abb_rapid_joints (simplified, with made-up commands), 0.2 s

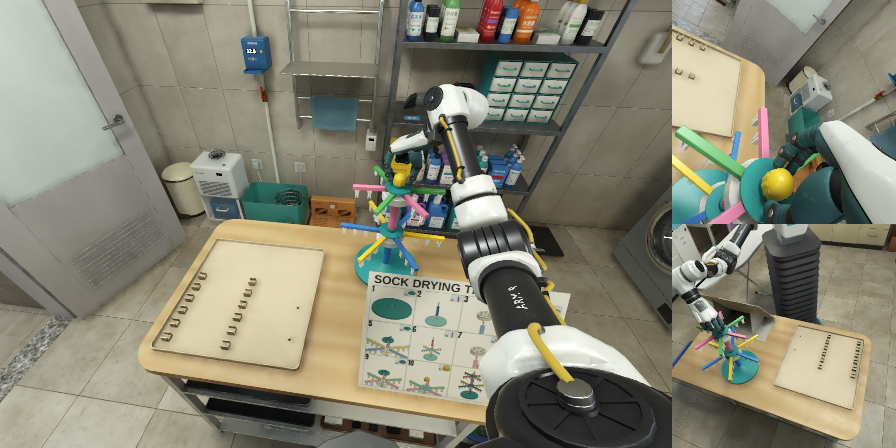R joints 50 45 67 57 -94 -37, 544 -519 362, 0 -1 -100, 89 45 0, 33, tips 15 23 124, 24 70 126, 6 71 126, -10 41 64, -21 38 59. Torso joints 440. Base. Head -30 42. Camera 65 -49 790, 64 -37 -67, -50 -87 0
MoveAbsJ [50.0,44.6,67.4,57.0,-93.6,-37.4], v10, fine, tool0;
g_MoveTo 32.6;
Set_thumb [14.8,22.7,124.5];
Set_index [24.0,70.1,125.5];
Set_middle [6.0,70.5,125.7];
Set_ring [-9.5,40.7,64.0];
Set_little [-21.4,38.4,59.0];
Set_torso [440.2];
Set_base [0.0,0.0,0.0];
Set_head [-30.0,41.9];

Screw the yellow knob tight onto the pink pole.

MoveAbsJ [56.5,43.0,58.2,58.0,-98.2,-50.7], v200, fine, tool0;
g_MoveTo 32.7;
Set_thumb [14.7,23.1,124.4];
Set_index [24.0,69.7,125.5];
Set_ring [-9.5,40.7,65.4];
Set_little [-21.3,39.4,59.8];
Set_base [0.1,0.1,0.0];
